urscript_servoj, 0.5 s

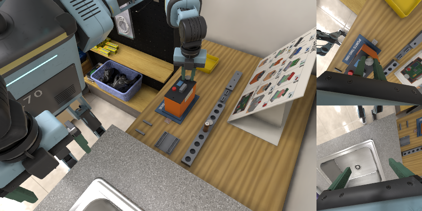R joints 136 26 -85 93 -67 103 -109, 461 -101 328, 0 0 -100, 0 100 0, 110. L joints -22 104 39 117 97 -81 -24, 402 419 126, -1 0 -100, 86 51 0, 23. Torso joints 442. Base. Camera 701 -58 692, -42 42 -80, 76 65 -6
servoj([2.3804, 0.4565, -1.4916, 1.6305, -1.1741, 1.7992, -1.9052]) # right
rq_move(0) # right
servoj([-0.3781, 1.8187, 0.6837, 2.0350, 1.6853, -1.4062, -0.4150]) # left
rq_move(201) # left
set_torso([0.442])
set_base([0.000, 0.000, 0.0000])

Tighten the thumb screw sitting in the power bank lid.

servoj([2.3804, 0.4573, -1.4913, 1.6314, -1.1740, 1.7993, -1.9051]) # right
servoj([-0.4028, 1.8150, 0.7129, 2.0325, 1.6874, -1.4171, -1.5762]) # left
rq_move(227) # left
